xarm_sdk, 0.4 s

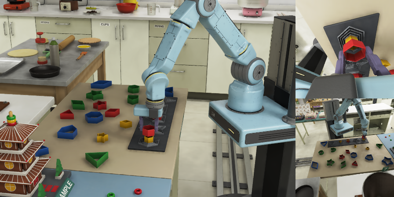R 514 147 869, 0 0 -100, 91 -41 0, 44. Base. Camera 919 1495 1527, -25 -90 -36, -96 27 0
arm.set_servo_cartesian([514.0, 146.6, 868.7, -180.0, -0.1, 65.9])
arm.set_gripper_position(517)
base.move(0.0, 0.0, 0.0)

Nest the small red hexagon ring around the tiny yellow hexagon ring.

arm.set_servo_cartesian([513.8, 148.8, 865.7, -180.0, -0.2, 66.0])
arm.set_gripper_position(461)
base.move(0.0, -0.1, 0.0)
